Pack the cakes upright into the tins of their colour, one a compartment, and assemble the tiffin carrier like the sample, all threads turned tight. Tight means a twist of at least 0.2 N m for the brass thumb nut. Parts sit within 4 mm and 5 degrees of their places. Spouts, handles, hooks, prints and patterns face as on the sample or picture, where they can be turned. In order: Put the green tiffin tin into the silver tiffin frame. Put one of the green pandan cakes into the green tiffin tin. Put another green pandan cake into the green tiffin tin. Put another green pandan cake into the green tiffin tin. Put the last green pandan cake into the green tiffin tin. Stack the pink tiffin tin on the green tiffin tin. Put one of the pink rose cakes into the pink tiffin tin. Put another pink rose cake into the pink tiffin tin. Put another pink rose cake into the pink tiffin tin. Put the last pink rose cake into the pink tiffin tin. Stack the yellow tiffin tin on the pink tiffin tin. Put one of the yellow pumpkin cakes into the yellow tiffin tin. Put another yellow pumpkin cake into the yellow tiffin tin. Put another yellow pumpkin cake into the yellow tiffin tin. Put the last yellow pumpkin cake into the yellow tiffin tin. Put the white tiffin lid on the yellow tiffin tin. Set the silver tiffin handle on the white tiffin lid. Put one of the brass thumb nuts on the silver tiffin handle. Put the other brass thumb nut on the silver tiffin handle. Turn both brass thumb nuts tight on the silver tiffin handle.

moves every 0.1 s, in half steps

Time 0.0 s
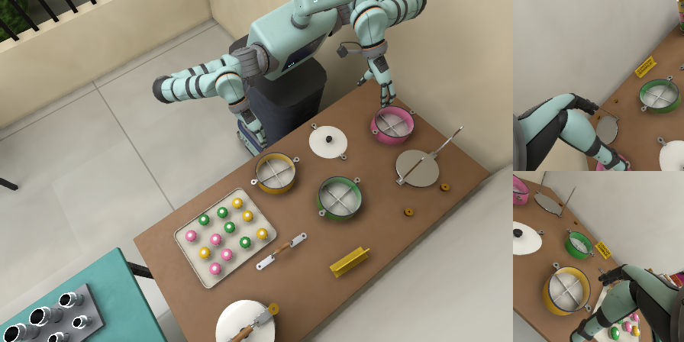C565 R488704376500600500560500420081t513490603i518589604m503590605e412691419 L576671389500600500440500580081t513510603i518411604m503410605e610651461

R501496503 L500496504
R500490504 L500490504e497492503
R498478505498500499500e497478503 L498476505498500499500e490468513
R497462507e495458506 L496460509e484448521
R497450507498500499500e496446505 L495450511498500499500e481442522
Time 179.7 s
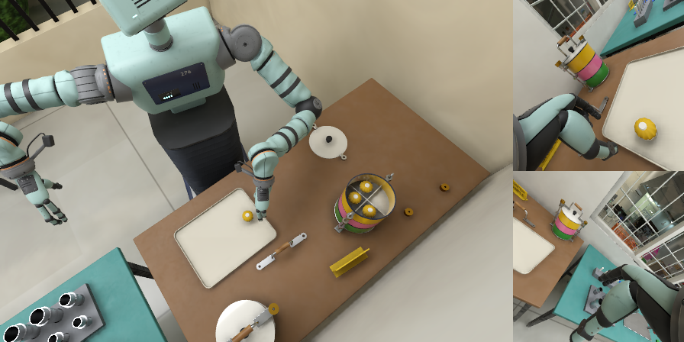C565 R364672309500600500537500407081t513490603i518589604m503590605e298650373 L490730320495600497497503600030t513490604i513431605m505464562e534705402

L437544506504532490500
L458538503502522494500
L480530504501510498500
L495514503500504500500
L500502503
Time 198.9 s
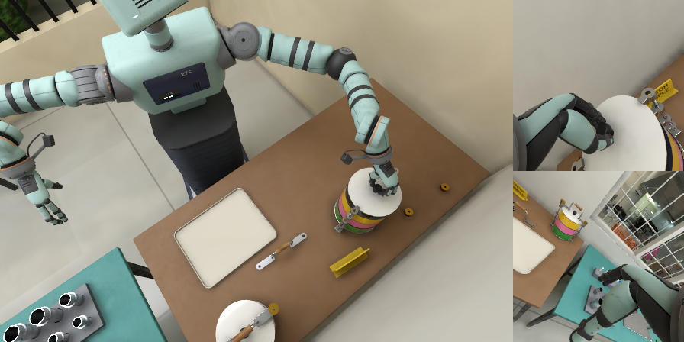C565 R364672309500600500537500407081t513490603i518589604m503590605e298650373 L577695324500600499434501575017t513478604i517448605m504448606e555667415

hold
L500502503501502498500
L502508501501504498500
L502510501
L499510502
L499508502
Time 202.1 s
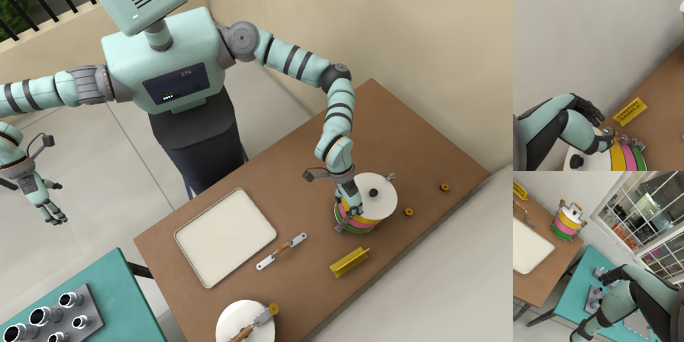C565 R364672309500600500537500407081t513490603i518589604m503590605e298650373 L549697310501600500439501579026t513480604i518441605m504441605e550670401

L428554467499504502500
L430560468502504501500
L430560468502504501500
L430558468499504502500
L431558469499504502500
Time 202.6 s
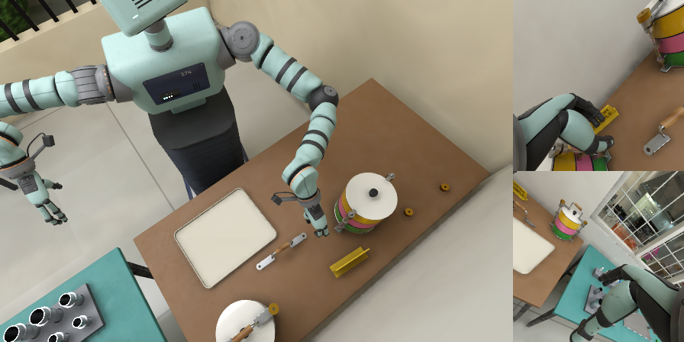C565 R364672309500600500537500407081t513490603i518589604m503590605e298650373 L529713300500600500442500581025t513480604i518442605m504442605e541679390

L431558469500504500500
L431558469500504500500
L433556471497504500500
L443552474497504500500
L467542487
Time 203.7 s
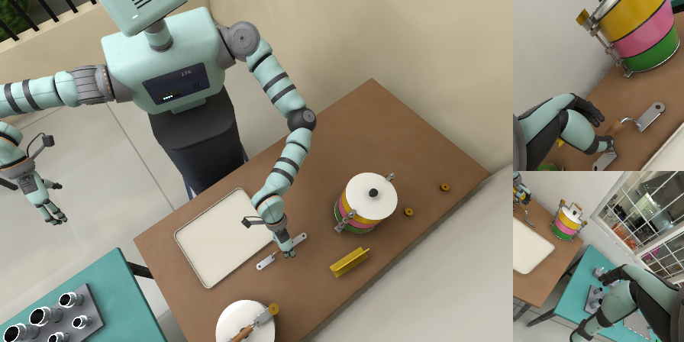C565 R364672309500600500537500407081t513490603i518589604m503590605e298650373 L509734291500600500445500583025t513480604i518442605m504442605e526690380

hold
L503496503
hold
hold
L502506504m500501500
L502516504t500498500
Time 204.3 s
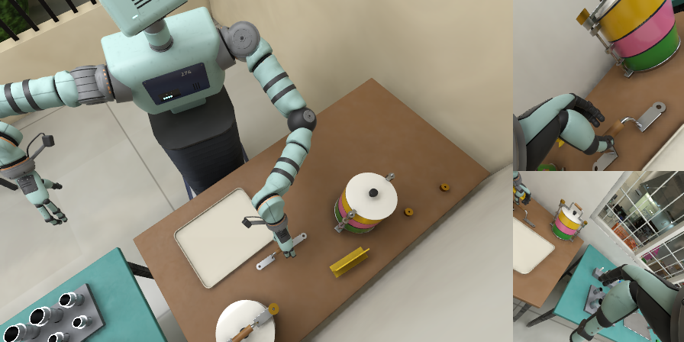C565 R364672309500600500537500407081t513490603i518589604m503590605e298650373 L509735291500600500445500583025t513480604i518442605m504442605e526690380

L502520504t500494499i500503500m500502500
L502518504t500496500i500504500m500503500
L500510503t500496500m500504500
L500504503i500504500m500504500
Lt500497500i500504500m500505500
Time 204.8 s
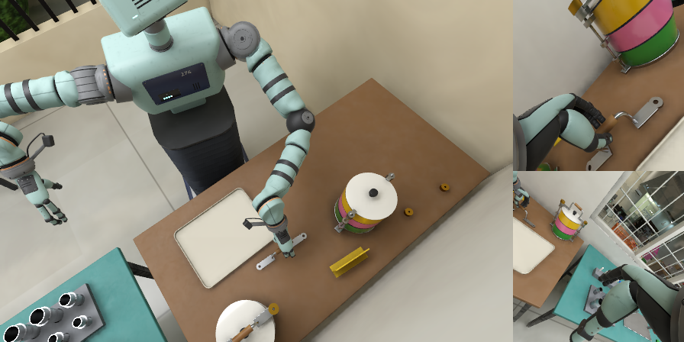C565 R364672309500600500537500407081t513490603i518589604m503590605e298650373 L510739291500600500445500583016t513475604i518446605m504446605e525692380

Lt500497500i500504500m500505500
L500498503t500501500i500504500m500505500
Li500504500m500499500
Lt500496499i500501499m500501499
Lt501490498i500502499m500501499
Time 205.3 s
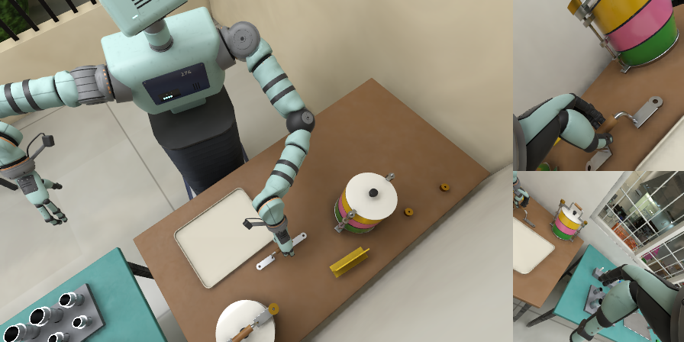C565 R364672309500600500537500407081t513490603i518589604m503590605e298650373 L509740291500600500445500583014t513476604i518450605m504449605e525692380

Lt501487496i500504498m500504498
Lt501489497i500506498
L500494503
hold
hold
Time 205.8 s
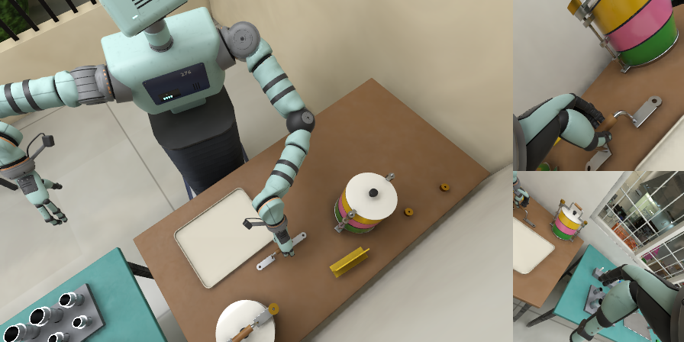C565 R364672308500600500537500407081t513490603i518589604m503590605e298650373 L509740291500600500445500583011t513473604i518449605m503449605e525692380

hold
L505480504
L508458507e511478496
L516430512500498500500
L527408515500496500500
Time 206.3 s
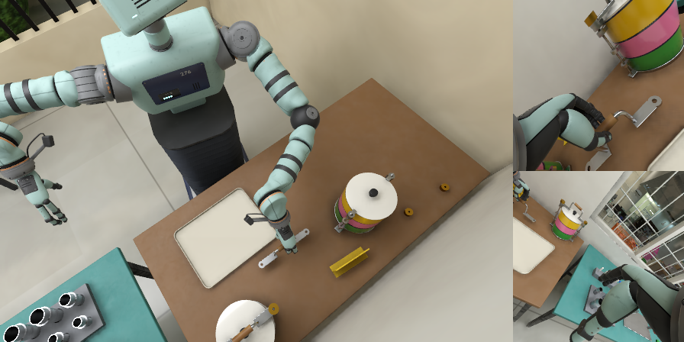C565 R364672308500600500537500407081t513490603i518589604m503590605e298650373 L512729292500600500444501583011t513473604i518449605m503449605e528688381

L532398518
L534394519500498500500
L534392519500496500500
L534392519501496498500
L535394520501496498500
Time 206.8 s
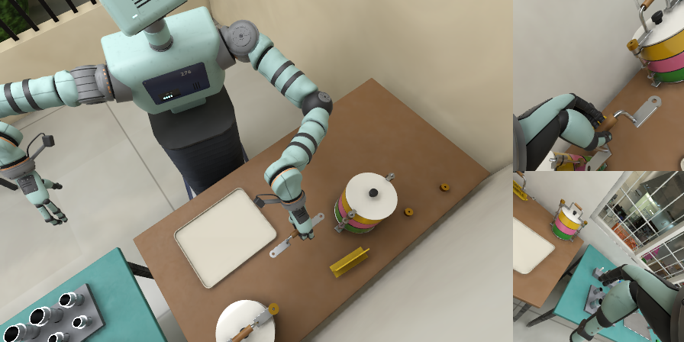C565 R364672308500600500537500407081t513490603i518589604m503590605e298650373 L521700297501600500442501581011t513473604i518449605m503449605e536676383

L540396521
L550404528500496500500
L563418534
L578440542498496499500
L588462548
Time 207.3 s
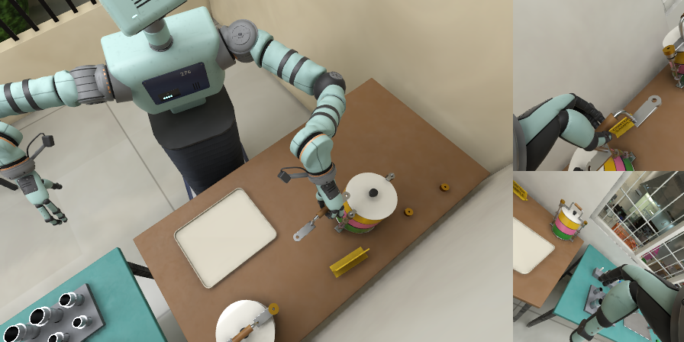C565 R364672309500600500537500407081t513490603i518589604m503590605e298650373 L538679306501600499439502579011t513473604i518449605m503449605e544664390

L594484550501496498500
L597504550501496498500
L595512549
L593516549498496499500
L593516549
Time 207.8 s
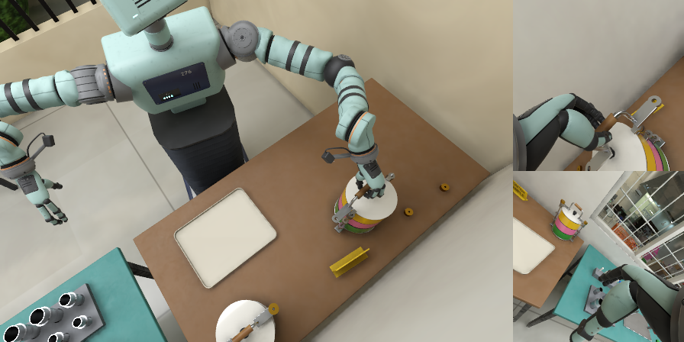C565 R364672309500600500537500407081t513490603i518589604m503590605e298650373 L565682319502600499437502577011t513473604i518449605m503449605e553665406

L587516547501496498500
L559518533
L531520519
L510512506
L500500503
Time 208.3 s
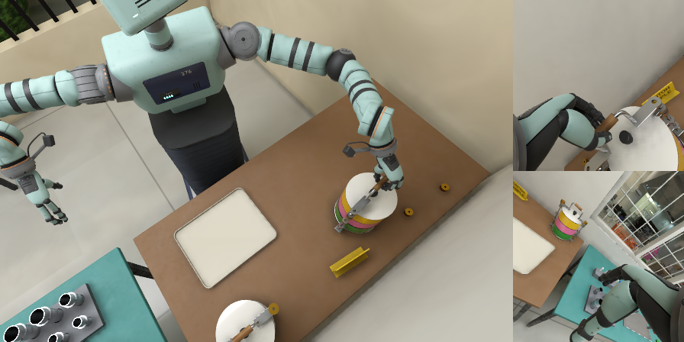C565 R364672309500600500537500407081t513490603i518589604m503590605e298650373 L577687325502600500436502576011t513473604i518449605m503449605e555666414

hold
hold
hold
hold
hold
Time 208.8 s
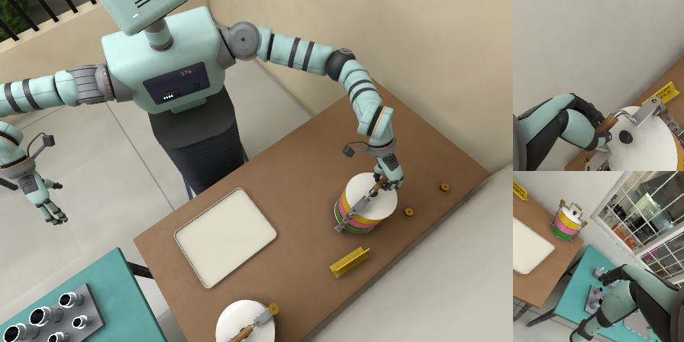C565 R364672309500600500537500407081t513490603i518589604m503590605e298650373 L577687325503600500435502576011t513473604i518449605m503449605e555666414

hold
hold
L497496500
hold
hold
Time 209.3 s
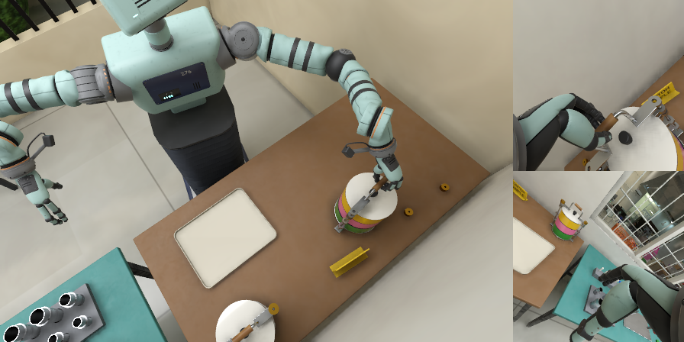C565 R364672309500600500537500407081t513490603i518589604m503590605e298650373 L576687325503600500435502576011t513473604i518449605m503449605e555666413

hold
L499502502497500500500
L499510502496502502500
L500510503
L500508503
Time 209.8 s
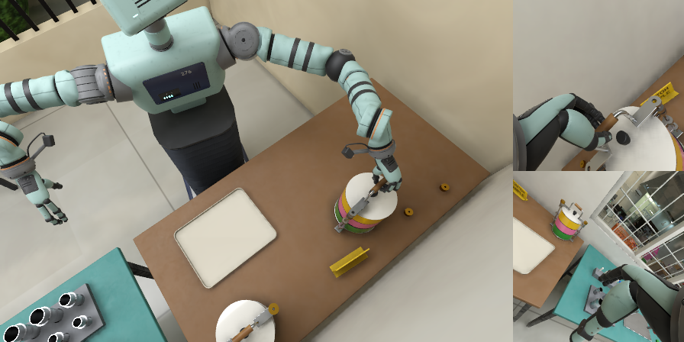C565 R364671309500600500537500407081t513490603i518589604m503590605e298650373 L577689324502600498436503577011t513473604i518449605m503449605e555668415

L497506503
L497504503
L499502502
hold
hold
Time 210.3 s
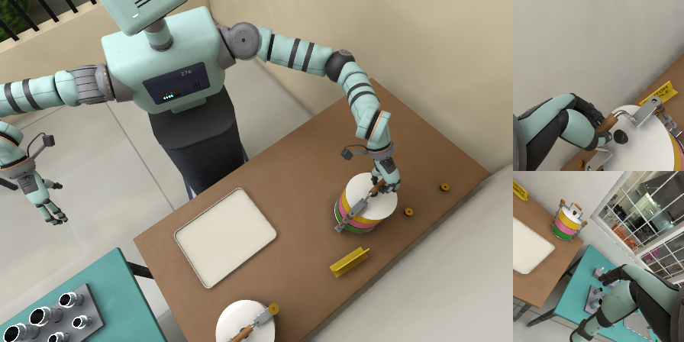C565 R364672309500600500537500407081t513490603i518589604m503590605e298650373 L576691324502600498436503577011t513473604i518449605m503449605e555669415

hold
L499500502
L499506502
L500508503
L499508504t500493498i499505498m500503499
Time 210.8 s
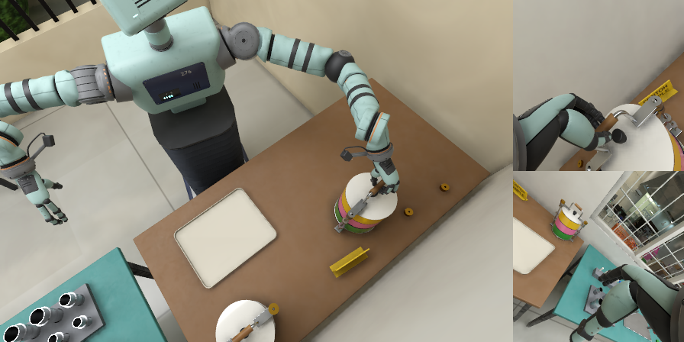C565 R364672309500600500537500407081t513490603i518589604m503590605e298650373 L576693324502600498436503577011t513473604i518449605m503449605e555669415

Lt500498500i500502500m500501500
L499498502t500501500i500499500m500499500
Lt500502500i500498500m500498500
Lt500502500i500497500m500497500
Lt500503500i500497500m500497500
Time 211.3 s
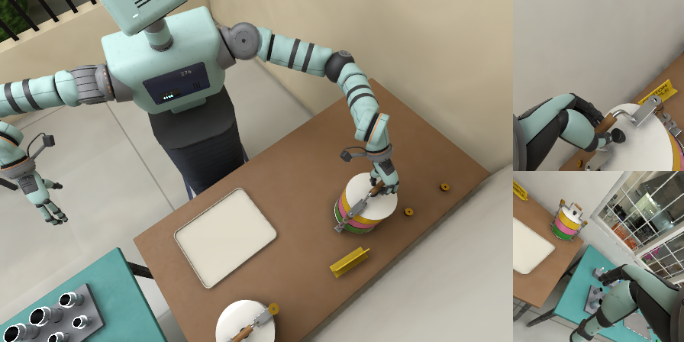C565 R364672309500600500537500407081t513490603i518589604m503590605e298650373 L576693324502600498436503577015t513475604i518447605m503447605e555670415

Lt500503500i500496500m500495500
Lt500503500
Lt500497500i500502500m500503500
Lt500495500
L499496502i500504500
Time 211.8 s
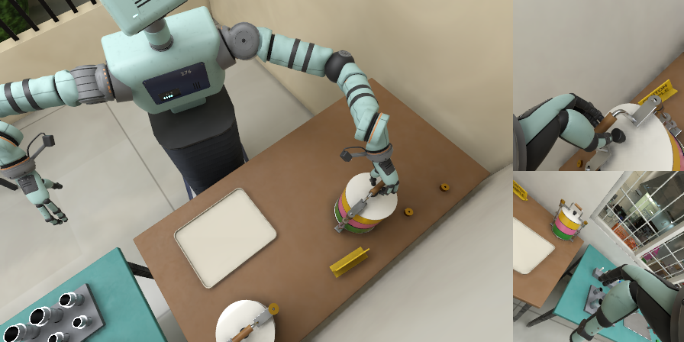C565 R364672309500600500537500407081t513490603i518589604m503590605e298650373 L576693324502600498436503577014t513474604i518447605m503447605e555670415

L499494502t500496500i500504500m500505500
Lt500498500i500504500m500505500
L500494503t500499500i499500500m500500499
Lt501494498i500502499m500500499
Lt501490497i500504499m500501499
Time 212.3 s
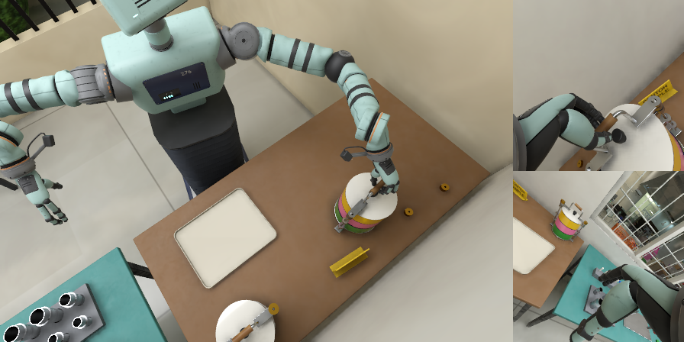C565 R364672309500600500537500407081t513490603i518589604m503590605e298650373 L576693324502600498436503577012t513473604i518448605m503448605e555669415

Lt501489496i500506498m500503499
hold
L500496503i499507497m500505498
L503496503500502500500t500492498
L500498503
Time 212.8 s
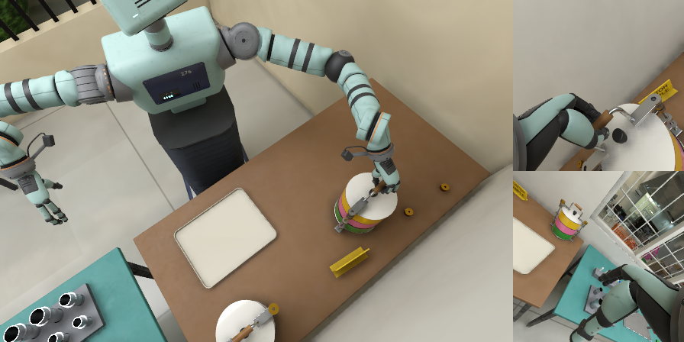C565 R364672309500600500537500407081t513490603i518589604m503590605e298650373 L577693324502600498437503577001t513466602i517452603m503452604e555669415

L499500502
L499502502
L499502502
hold
Li500504499
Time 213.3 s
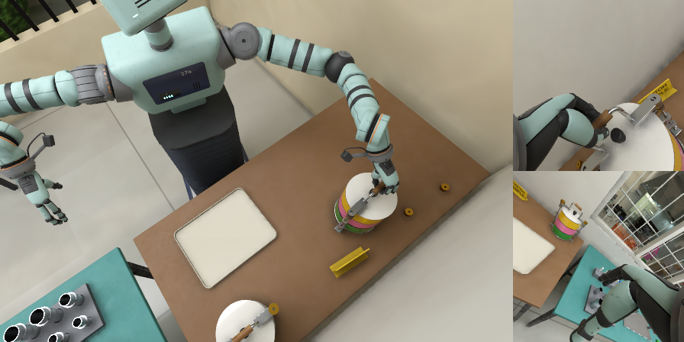C565 R364672309500600500537500407081t513490603i518589604m503590605e298650373 L577694324502600498437503577000t513466603i517453603m503453603e555670415

L499496504
hold
L500496503498500499500
L497498503493500496500
L495502506488498492500t500496499i500503500
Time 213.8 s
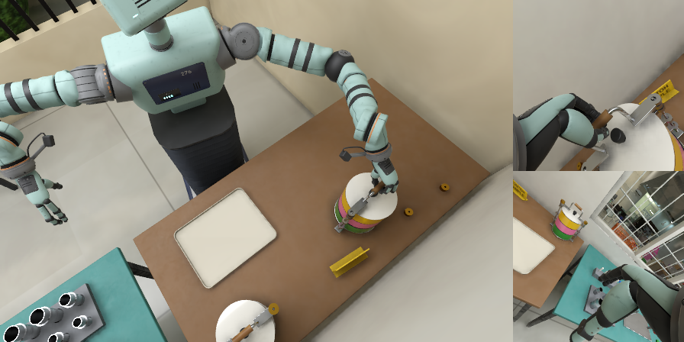C565 R364672309500600500537500407081t513490603i518589604m503590605e298650373 L577695325504600494437507577000t513466603i517454603m503453603e555670417

L498504506491498495500
L500504503i500503499
L500506503i500504499m500501501
L499506502
Lm500501500
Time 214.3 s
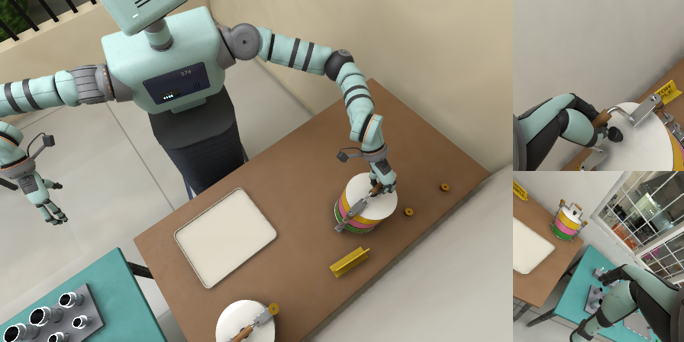C565 R364672309500600500537500407081t513490603i518589604m503590605e298650373 L577697325505600492436510576000t513465602i517455604m503454604e556672419

Lt500496499i500503499m500502500
Li500503499
L500498503
Lt500497499
L500500503t500499500i500501500
L500502503t500501500i500499500m500499500
Lt500502500i500498500m500498500
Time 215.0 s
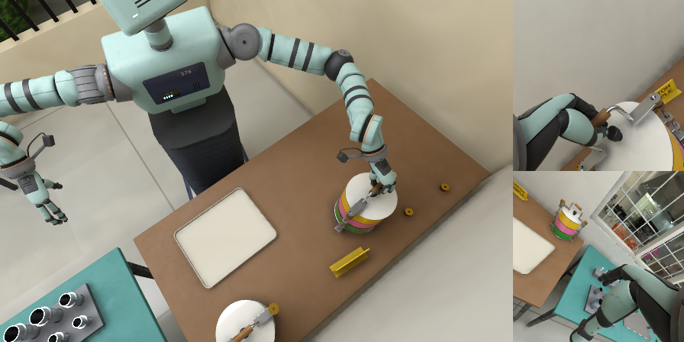C565 R364672309500600500537500407081t513490603i518589604m503590605e298650373 L577698325505600492436510576000t512464603i518455604m503455604e556672419

Lt500503500i500498500m500497500
Lt500510501i500491501m500490501
Lt500513502i500489501m500488501
hold
Lt500507500i500495500
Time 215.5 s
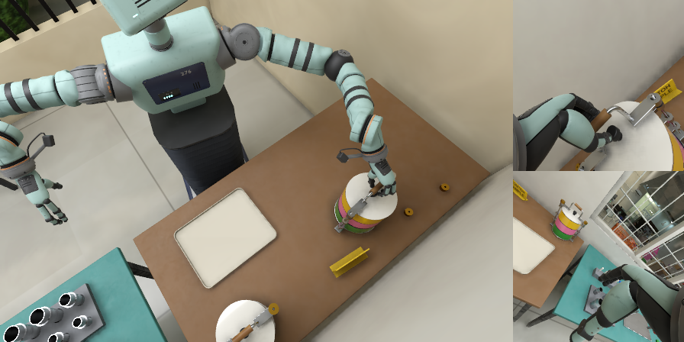C565 R364672309500600500537500407081t513490603i518589604m503590605e298650373 L577698325505600492436510576020t512476604i518444605m503443605e556673419

Lt500504500
hold
L497494503t500503500i500498500m500498500
L497484503t500504500i500495500m500496500
L500468503i500496500
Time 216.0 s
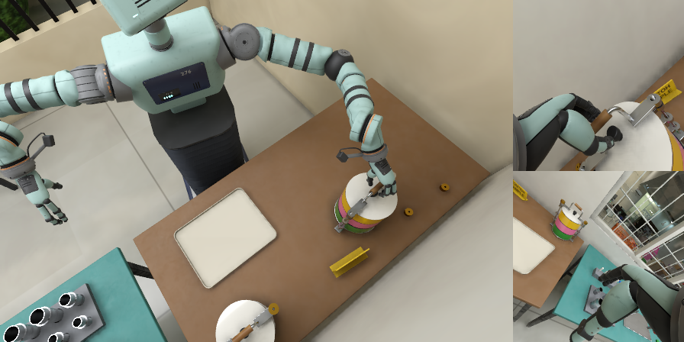C565 R364672309500600500537500407081t513490603i518589604m503590605e298650373 L577696325506600492436510576029t512481604i518440605m503440605e556672419

L500444503500502500500
L502426504500504500500t501503500i500498500m500498500
L514440512503514500500
L528464519504526501500
L536482526504532501500
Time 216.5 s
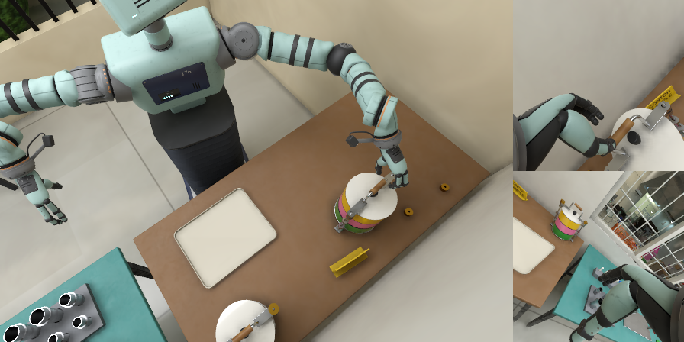C565 R364672309500600500537500407081t513490603i518589604m503590605e298650373 L580683327504600493445508583036t513485604i518436605m503437605e556665419

L537494527504532501500
L536496526506532502500
L534496525506532502500
L534498525504532501500
L534502525504532501500
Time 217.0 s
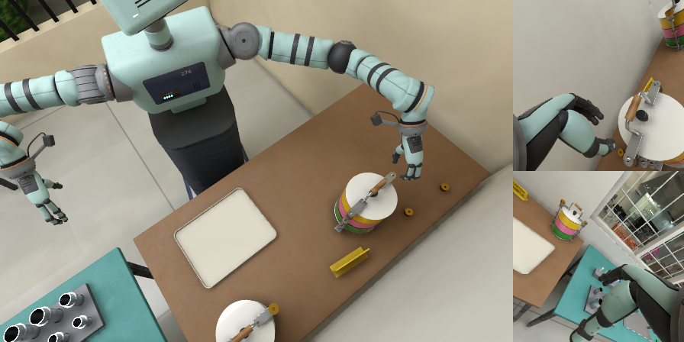C565 R364672309500600500537500407081t513490603i518589604m503590605e298650373 L590682334501600497474503596036t513485604i518436605m503437605e557665420

L527522521504526501500
L519542514503520500500
L511542509503510500500
L503530505
L497514503
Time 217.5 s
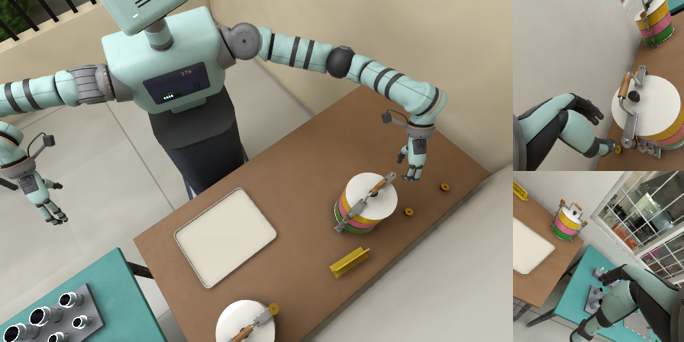C565 R364671309500600500537500407081t513490603i518589604m503590605e298650373 L595691337499600500489500599036t513485604i518436605m503437605e556668419

L496502502
hold
L499496502
hold
B499507496
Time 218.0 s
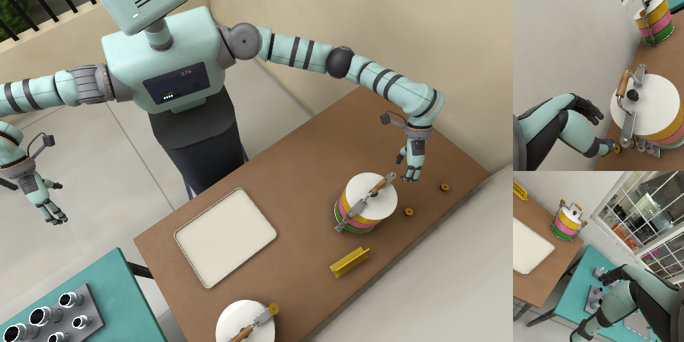C565 R364672309500600500537500407081t513490603i518589604m503590605e298650373 L595692337500600500489500599036t513485604i518436605m503437605e556669419

B496518489
B494530482
B492541476
B490550471
B489556467
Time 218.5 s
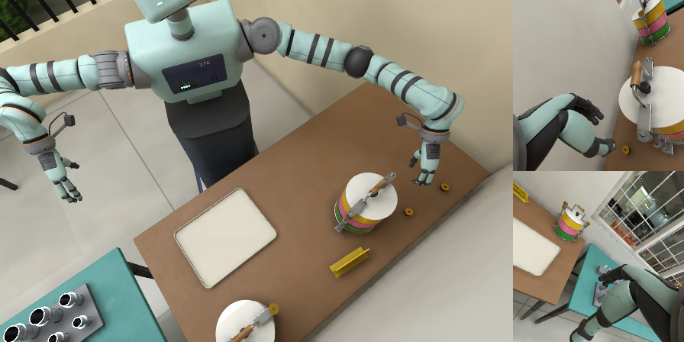C565 R372671326500600500528500404081t513490603i518589604m503590605e310650392 L605692334500600500497500600036t513485604i518436605m503437605e571669418

B489560465
B490560464
B490558466
B490553469
B491545473
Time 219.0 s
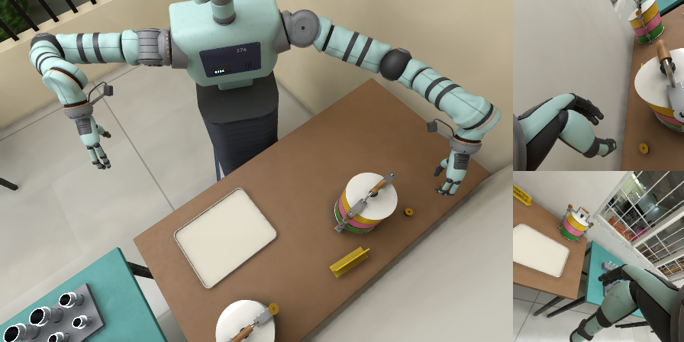C565 R388671349500600500516500401081t513490603i518589604m503590605e335650423 L619693326499600500511500599036t513485604i518436605m503437605e596669415

B493535479
B495524486
B498512493
hold
hold
